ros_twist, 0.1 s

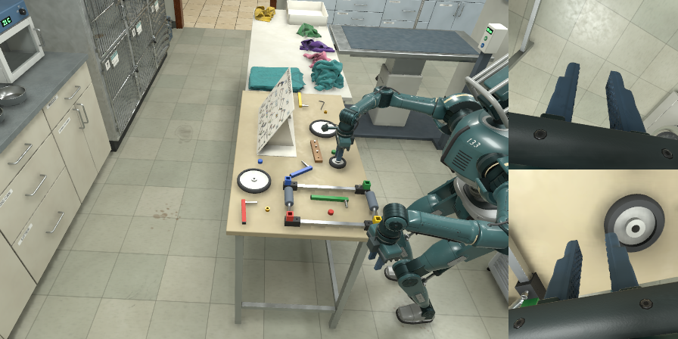R 534 -128 912, 1 -2 -100, -2 -100 2, 25. L 511 447 952, 0 0 -100, -27 96 0, 28. Base. Camera 905 1104 1882, 0 -75 -66, -100 -3 4

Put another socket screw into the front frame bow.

right_twist: {linear: {x: 0.147, y: -0.235, z: -0.001}, angular: {x: 0.00, y: 0.00, z: 0.00}}
right_gripper: {position: 0.025}
left_twist: {linear: {x: 0.000, y: 0.000, z: 0.000}, angular: {x: 0.00, y: 0.00, z: 0.00}}
left_gripper: {position: 0.028}
cmd_vel: {linear: {x: 0.000, y: 0.000}, angular: {z: 0.00}}
